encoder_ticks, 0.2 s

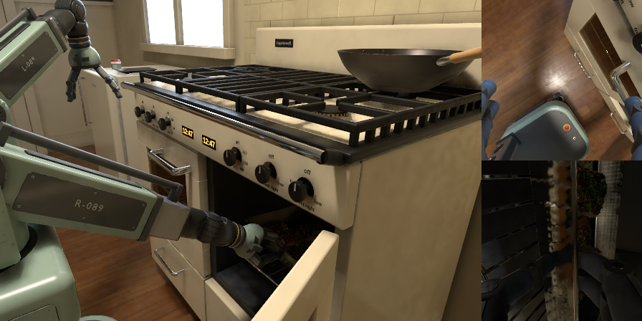R joints -8 56 63 -85 -13 92, 649 -140 518, 82 -11 -56, 56 -3 83, 3, tips 0 -15 144, 12 4 146, -12 4 146. L joints 39 120 2 0 -110 105, 368 428 891, 14 11 -98, 81 -58 5, 126, tips 0 75 145, 12 -74 147, -12 -74 147. Torso joints 412. Camera 121 -689 1071, 55 75 -36, 81 -59 0
1954,2689,63,1077,1897,3092,3,0,-15,144,12,4,146,-12,4,146,2493,3411,2,2048,800,3247,126,0,75,145,12,-74,147,-12,-74,147,412

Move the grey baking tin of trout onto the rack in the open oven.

1954,2671,71,901,1891,3268,0,0,1,138,12,-18,132,-12,-18,132,2493,3411,1,2049,801,3246,126,0,75,145,12,-74,147,-12,-74,147,413
